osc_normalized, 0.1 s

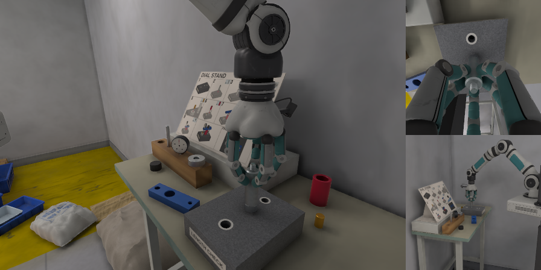R 659 -41 135, 0 0 -100, -63 -78 0, 22, tips 0 -20 146, 20 -6 147, 11 15 147, -9 15 147, -18 -5 146. Camera 470 -358 342, 26 91 -32, 96 -29 -2

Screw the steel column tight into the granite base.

[0.000, 0.000, 0.000, 0.004, 0.008, -0.295, 0.92, 0.000, -0.009, 0.005, 0.015, -0.001, 0.009, 0.008, 0.004, 0.006, -0.007, 0.009, 0.006, 0.000, 0.000, 0.000]
